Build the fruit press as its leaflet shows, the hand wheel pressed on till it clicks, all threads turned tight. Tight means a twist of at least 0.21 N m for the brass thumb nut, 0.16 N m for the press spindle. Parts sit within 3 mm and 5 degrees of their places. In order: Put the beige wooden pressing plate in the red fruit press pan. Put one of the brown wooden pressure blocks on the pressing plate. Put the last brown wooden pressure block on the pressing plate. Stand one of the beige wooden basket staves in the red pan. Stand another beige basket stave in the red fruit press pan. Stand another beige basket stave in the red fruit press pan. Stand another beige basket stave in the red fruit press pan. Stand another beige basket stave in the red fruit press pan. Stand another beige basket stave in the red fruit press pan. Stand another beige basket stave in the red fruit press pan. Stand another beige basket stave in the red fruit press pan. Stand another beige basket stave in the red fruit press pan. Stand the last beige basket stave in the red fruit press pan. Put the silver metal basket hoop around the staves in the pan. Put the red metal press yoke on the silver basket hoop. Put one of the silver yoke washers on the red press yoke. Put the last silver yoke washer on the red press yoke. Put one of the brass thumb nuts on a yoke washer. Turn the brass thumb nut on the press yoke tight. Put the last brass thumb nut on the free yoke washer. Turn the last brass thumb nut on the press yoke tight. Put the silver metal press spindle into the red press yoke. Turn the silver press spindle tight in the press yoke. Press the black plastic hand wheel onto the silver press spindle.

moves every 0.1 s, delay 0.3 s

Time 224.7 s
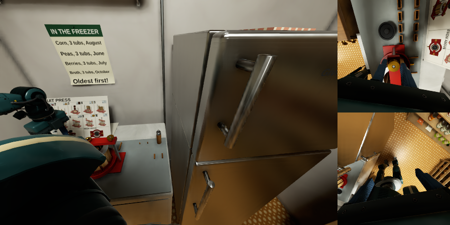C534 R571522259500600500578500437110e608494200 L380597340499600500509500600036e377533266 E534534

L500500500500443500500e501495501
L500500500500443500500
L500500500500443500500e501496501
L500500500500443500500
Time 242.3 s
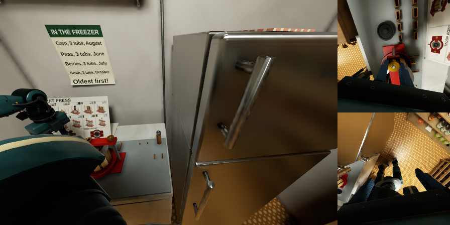C534 R571522259500600500578500437110e608494200 L380598340500600500544500590027e377534266 E534534

hold
hold
L500500500500501500511
hold
hold
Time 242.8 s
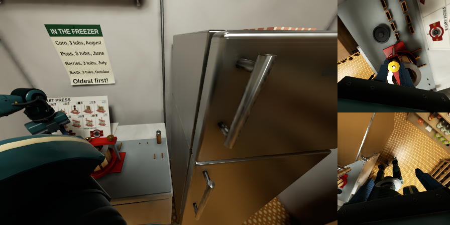C534 R571522259500600500578500437110e608494200 L380598340500600500552500585027e377534266 E534534

hold
L500498500
L500489500
L502480501500499500509
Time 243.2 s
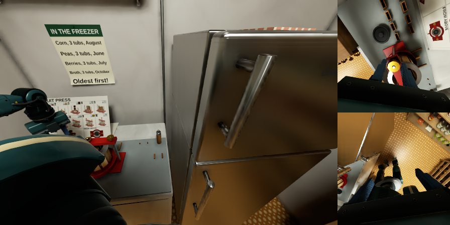C534 R571522259500600500578500437110e608494200 L380598340500600500553500585038e377534266 E534534

L509478507500497500500
L519482514500493500500e500499515
L532494525500488500500e500503527
L543506533500484500500e502506540
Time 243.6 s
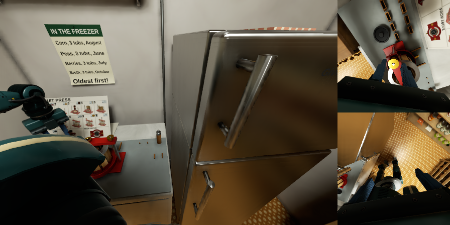C534 R571522259500600500578500437110e608494200 L381592341500600500552500586038e377533267 E534534

L550511537500481500500
L552511537500480500500
L552510535500480500500
L554511532500480500500
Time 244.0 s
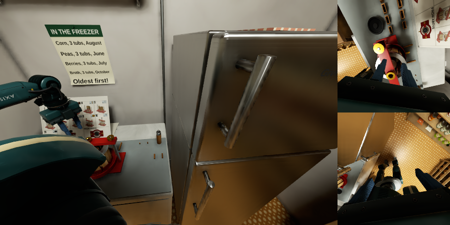C534 R571522259500600500578500437110e608494200 L394590350500600500537500593041e378534277 E534534

L557511529500480500500
L559511526501480500500
L560511521501480500500
L561511516500480499500
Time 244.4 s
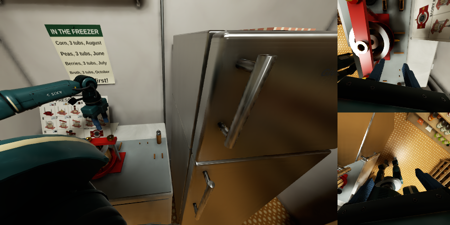C534 R571522259500600500578500437110e608494200 L417595366499600499508501600047e384538300 E534534

L562511513500480499500
L563510510501480500500e536512535
L564510508501480500500e539511532
L561510507500481500500
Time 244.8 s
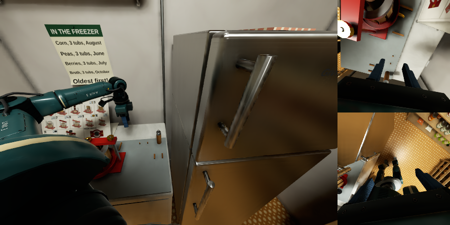C534 R571522259500600500578500437110e608494200 L447601377500600499474501597047e400548323 E534534

L550516505500484500500
L538521504501488500500
L520524502500494499500
L507523501500498499500
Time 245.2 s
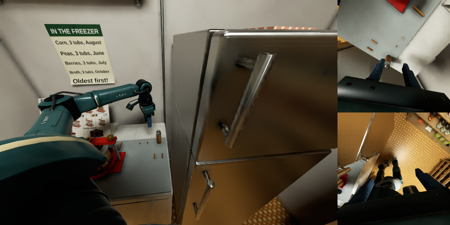C534 R571522259500600500578500437110e608494200 L474605380499600499448500585047e417553336 E534534

L500514501
hold
hold
hold
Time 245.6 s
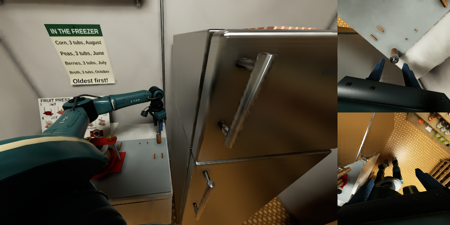C534 R571522259500600500578500437110e608494200 L482615381500600499440500580047e422556338 E534534

L500508500
L500516500
L500520500
L500518501
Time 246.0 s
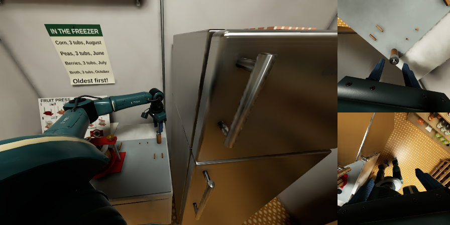C534 R571522259500600500578500437110e608494200 L482616381500600500441500580047e422557338 E534534

L500511501
L500504500500500500460
L499500500500500500460
L499500500500500500460
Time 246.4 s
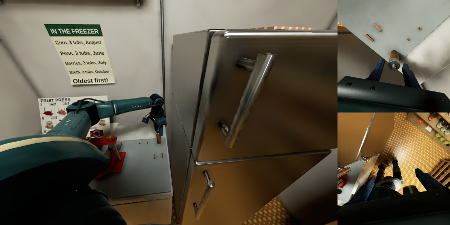C534 R571522259500600500578500437110e608494200 L482624382500600500441500581047e423559337 E534534

L500500500500500500465
hold
hold
L500498500
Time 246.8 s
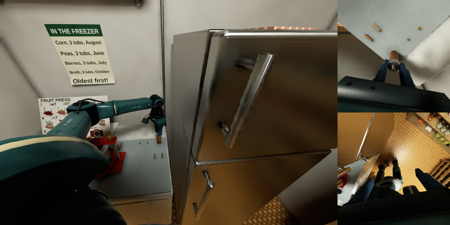C534 R571522259500600500578500437110e608494200 L482624382500600500441500581029e423559337 E534534

L500489500
L500476500
L500457500
L500442500500499500500
L499435499
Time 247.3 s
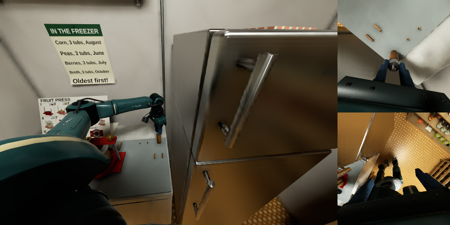C534 R571522259500600500578500437110e608494200 L482619381500600500441500581029e422557337 E534534

L496436498500496500500
L486442493500485500500
L476451488500474500500
L466466483500464500500
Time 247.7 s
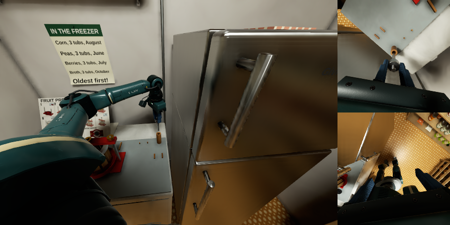C534 R571522259500600500578500437110e608494200 L481592381500600500438500579029e421550338 E534534

L461480480499458500500
L459488480499455500500
L459492480499455500500
L459494479500455500500
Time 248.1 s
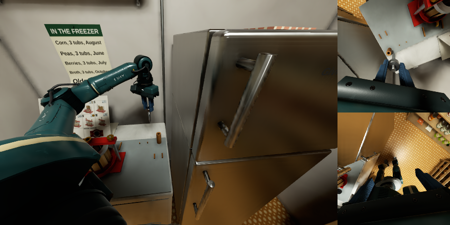C534 R571522259500600500578500437110e608494200 L470577375501600500411500546029e414546334 E534534

L459494479500456501500
L459494479499455500500
L459494480499455500500
L459493480500455500500
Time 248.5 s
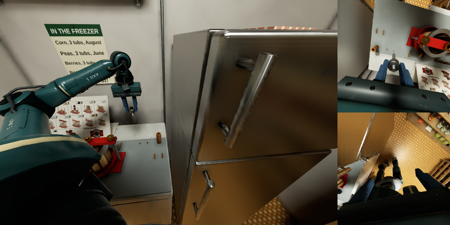C534 R571522259500600500578500437110e608494200 L449573365500600501404501471029e395543319 E534534

L459493480500456500500e479497464
L459494479499456500500e482494461
L459494479499455500500e484484457
L459494479499455501500e488470453
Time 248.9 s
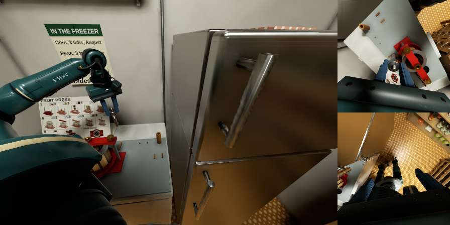C534 R571522259500600500578500437110e608494200 L433571357501600501437501422029e387541306 E534534

L461494480500457500500e494462452
L467500483500464500500e499466459
L474508487500472500500
L485516493500483500500
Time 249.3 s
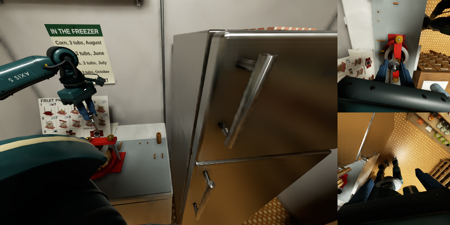C534 R571522259500600500578500437110e608494200 L413568346501600500509500400029e379530282 E534534

L494519498
L499513500500499501500
hold
hold
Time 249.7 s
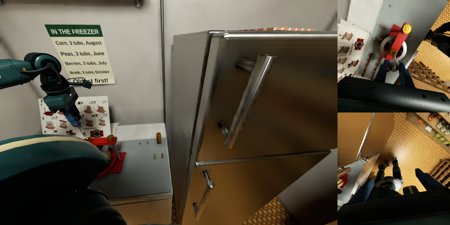C534 R571522259500600500578500437110e608494200 L406575343501600500536500407029e379525272 E534534

hold
L501502501
L501506501
L501509501
L500510500
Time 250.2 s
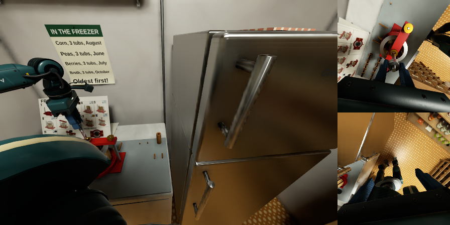C534 R571522259500600500578500437110e608494200 L406576343500600501536501407029e379525273 E534534

L500506500
hold
hold
L500511500
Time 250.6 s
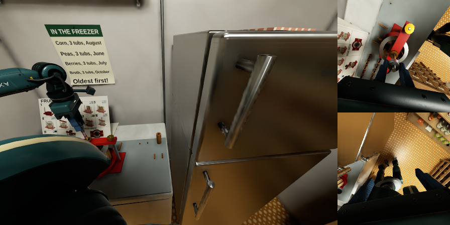C534 R571522259500600500578500437110e608494200 L406580343500600500536500407029e379525273 E534534

L500523500
L500527500e499505502
L500525500e499506503
L500517500
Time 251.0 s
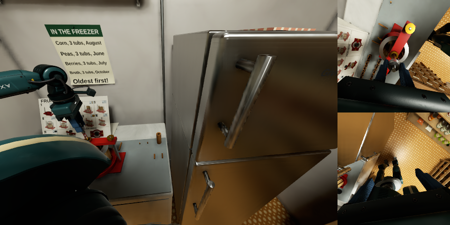C534 R571522259500600500578500437110e608494200 L406583343500600500536500407029e379525273 E534534

L500509499
hold
L500501500
hold
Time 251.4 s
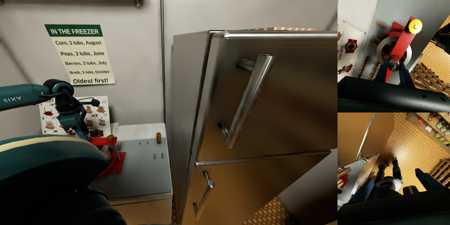C534 R571522259500600500578500437110e608494200 L406593343500600500536500407029e379527274 E534534

hold
L500501500500524500500
L500501500500548500500
L500501500500557500500e499507501
L500501500500559500500
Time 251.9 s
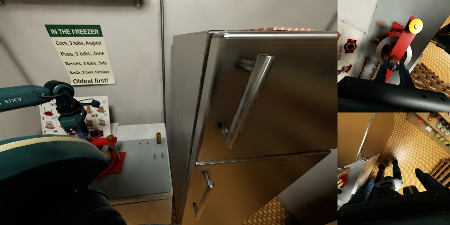C534 R571522259500600500578500437110e608494200 L406593343500600500522500403029e379527274 E534534

L500501500500559500500
L500501500500558501500e499506500
L500501500500558501500
L500501501500558500500
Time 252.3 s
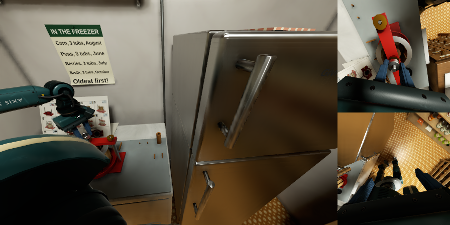C534 R571522259500600500578500437110e608494200 L406593343500600500440500420029e378529274 E534534

L500501501500558500500e499505500
L500501501500558501500
L500501501500558501500e499505501
L500501501500558501500
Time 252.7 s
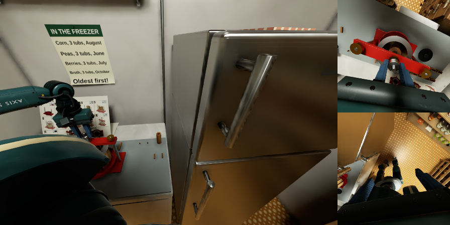C534 R571522259500600500578500437110e608494200 L406593343500600500400500495029e378531274 E534534

L500501501500558501500e499505500
L500501501500558501500
L500501501500558501500
L500501501500558501500e499503499
